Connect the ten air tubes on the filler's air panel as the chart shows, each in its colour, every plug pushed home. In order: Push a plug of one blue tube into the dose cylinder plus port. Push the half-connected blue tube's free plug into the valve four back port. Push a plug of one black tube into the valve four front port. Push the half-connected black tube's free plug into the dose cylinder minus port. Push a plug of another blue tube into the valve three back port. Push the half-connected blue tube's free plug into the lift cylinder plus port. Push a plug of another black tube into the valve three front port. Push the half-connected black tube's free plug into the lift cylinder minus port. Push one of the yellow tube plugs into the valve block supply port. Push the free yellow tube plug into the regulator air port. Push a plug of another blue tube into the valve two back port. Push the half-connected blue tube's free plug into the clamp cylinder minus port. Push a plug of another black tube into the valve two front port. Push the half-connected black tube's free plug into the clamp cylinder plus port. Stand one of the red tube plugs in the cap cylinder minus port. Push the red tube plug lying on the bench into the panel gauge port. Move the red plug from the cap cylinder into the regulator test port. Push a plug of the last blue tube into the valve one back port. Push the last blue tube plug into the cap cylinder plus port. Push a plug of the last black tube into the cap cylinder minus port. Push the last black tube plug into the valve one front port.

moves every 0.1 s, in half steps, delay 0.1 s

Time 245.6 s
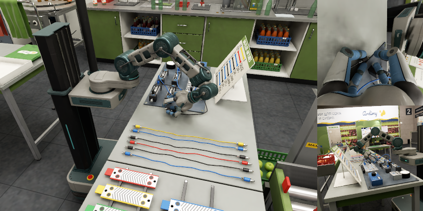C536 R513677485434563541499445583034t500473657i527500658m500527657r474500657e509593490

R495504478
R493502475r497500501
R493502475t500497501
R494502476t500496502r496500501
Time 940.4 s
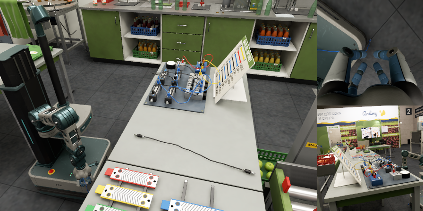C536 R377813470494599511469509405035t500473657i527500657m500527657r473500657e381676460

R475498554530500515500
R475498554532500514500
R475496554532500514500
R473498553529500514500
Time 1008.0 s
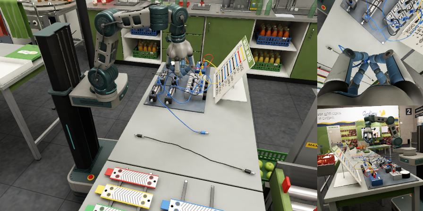C536 R526619475509599505596492474011t500481656i510500651m500510652r481500656e454564480

R511498554488468518500
R512498556489466516500e550496548
R512496556492466512500e542498540
R514496555492464508500t500508497i497500499m500497499r512499494e529498531
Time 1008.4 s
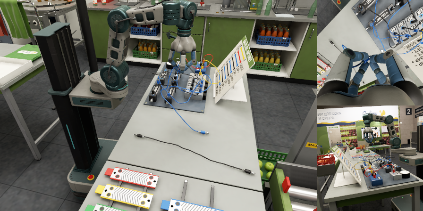C536 R528619487498600498600502499011t500481656i510500651m500510652r481500656e463563490

R515496553495462504500t500506497i499500500m500499500r510499495e521500528
R518494551499462503500t500502499i504500502m500504502r505499498e516500530
R525492550500464500500t500504498i503500501m500503501e514496531
R526492550502462499500t500505498i501500500m500501500r508499497
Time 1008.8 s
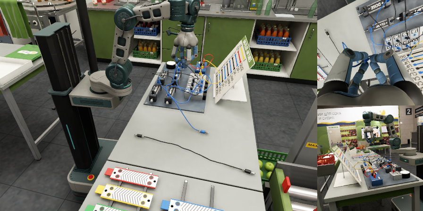C536 R532618498497600496596504527015t500479656i513500653m500513653r481500656e467563496

R529492546502462499500t500507497i497500498m500497498r510499495
R530490548502462499500t500508496i495500497m500495497r512499494
R532488547504462498500t500509496i493500497m500493497r514499493
R534488546503462497500t500510495i493500496m500493496r515499492
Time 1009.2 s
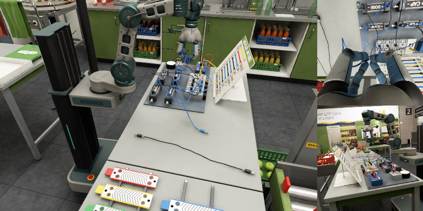C536 R538616508499600498585503553012t500480656i511500652m500511652r481500656e470563505

R534486546501462497500i494500497m500494497r515499492
R535486544502462499500r515499492
R534488546504462500500r515499492
R533490549504462498500
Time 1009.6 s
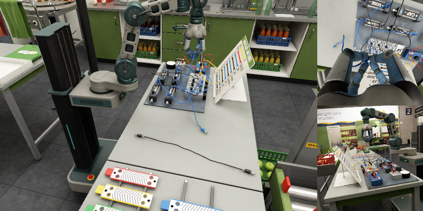C536 R545614518499600500567501574011t500480656i510500651m500510652r481500655e475563512

R524494535502472499500
R511498515
Rt500508497i497500499m500497499r512499494
Rt500504499i503500502m500503502r506499498
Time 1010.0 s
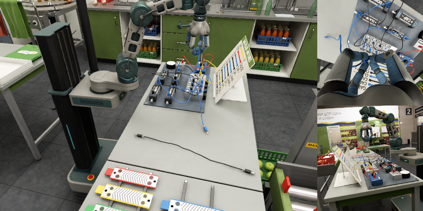C536 R549613523499600501557500582011t500480656i511500652m500510652r481500655e479565514

Rt500503499i504500502m500504502r505499498
Rr505499498
Rr506499498
R501500497r506499497
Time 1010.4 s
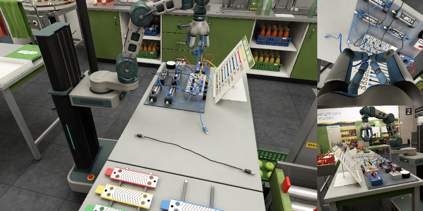C536 R549613523500600501557500582016t500479656i514500654m500514654r481500656e479564514

Rr506499497
Rr506499497
Rr506499497
Rr506499497
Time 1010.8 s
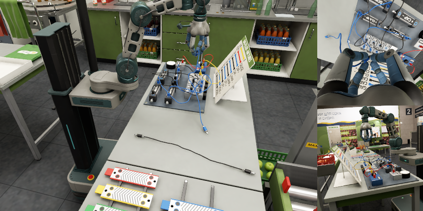C536 R549613522500600501557500582016t500479656i514500654m500514654r481500656e479565514

Rr506499497
Rr506498497
R503500507500494500500r506498497
R512502527502480499500r506498497
R518508547504468500500r506498497
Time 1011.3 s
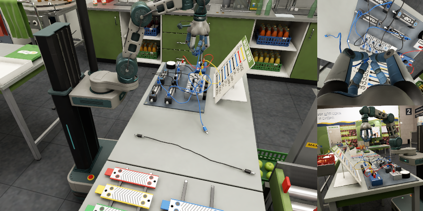C536 R550614525500600501552499586016t500479656i514500654m500514654r481500656e480565515

R523524557505462502500r506498497
R523540557505462502500t500505498i499500499m500499499r507498497
R521552556505462502500t500506498i497500499m500497499r509498496
R520556555503462501500t500504498i500500501m500501500r506498497
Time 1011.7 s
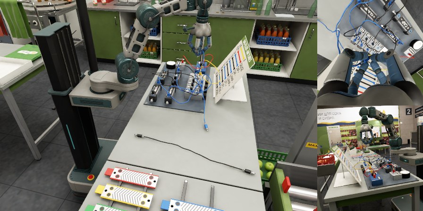C536 R554621537497600505526496596015t500480656i514500653m500513653r481500656e489570520

R521550548497464497500i501500501r506498498
R522542539492466492500t500504498i501500500m500501500r507498497
R521534532488466488500t500506498i498500499m500497499r509498496
R520530526485470485500t500507497i495500498m500495498r511498495
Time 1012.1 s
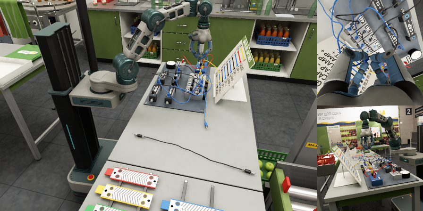C536 R559631546501600499500501600015t500480656i514500653m500514653r481500656e493574526

R518528527483472481500t500508496i494500497m500494497r513498494
R517530523481474478500t500509495i493500496m500493496r515498492
R514534516482480473500t500510495i493500496m500493496r516498492
R513538514481486471500r515498492e471496504
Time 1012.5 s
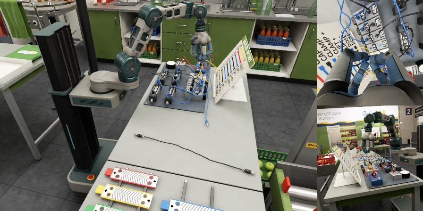C536 R563638551517598488482515597011t500480656i511500652m500510652r481500656e488571531

R508546512480492470500r515498492e475500507
R503550507480500470500r515498492e477500512
R500544504483504471500r515498492e483502516
R500536504485504476500r515498492
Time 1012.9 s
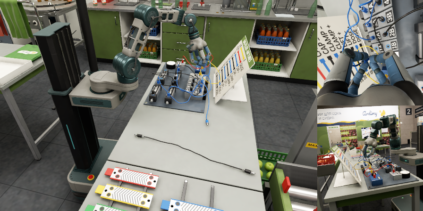C536 R565648552538589476485532594011t500480656i510500652m500510652r481500656e484571534

R499528503488504483500r515498492
R498520501492504488500t500508497i496500498m500496498r513500494
R498510501t500506498i499500500m500499500r509500496
R499502498t500503499i504500502m500504502r504500498
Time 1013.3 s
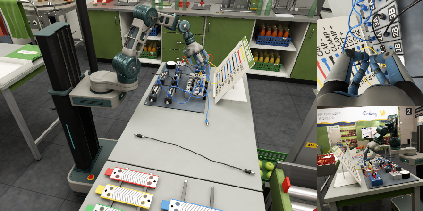C536 R565652552545584470490538592011t500481656i511500652m500511652r482500655e483572537

hold
hold
R494516496499500498500
R490532491
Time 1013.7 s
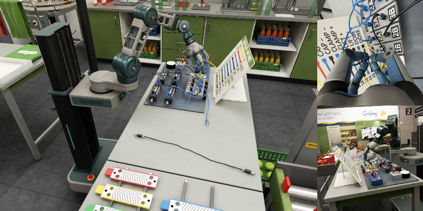C536 R564653552546584469491539592015t500480656i514500654m500514653r481500656e483572537

R488538492497500497500
R489538494
R492534497499500498500
R497528497499500498500
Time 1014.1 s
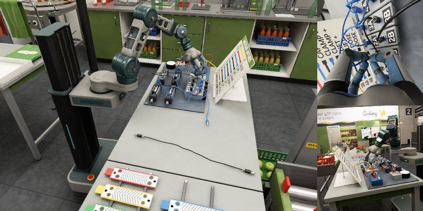C536 R562661551547582468492540591015t500480656i514500654m500514654r481500656e483574537

R499516498499500498500
hold
hold
hold
R507500506
